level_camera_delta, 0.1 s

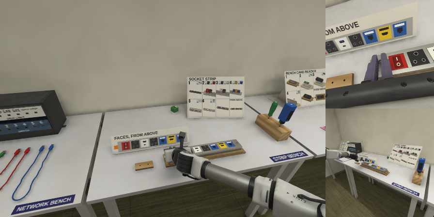R 49 563 524, -16 57 81, 98 0 19, 8. Base. Camera 646, 0 53 85, 100 0 0

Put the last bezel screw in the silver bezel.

R499504500500500500492 B500500500
